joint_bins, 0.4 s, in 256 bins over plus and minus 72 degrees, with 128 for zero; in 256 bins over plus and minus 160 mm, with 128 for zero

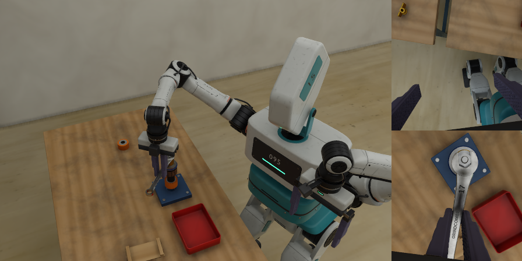R joints 140 50 -123 101 -60 92 11, 429 -278 196, 0 -1 -100, -52 85 -1, 17. L joints -2 133 44 115 -34 98 -132, 279 247 299, 0 0 -100, 0 -100 0, 128. Torso joints 274. Base. Camera 923 502 1129, -50 -59 -63, -76 65 0

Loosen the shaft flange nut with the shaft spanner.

126 129 134 135 129 129 109 17 128 128 128 128 128 128 128 255 128 128 128 128
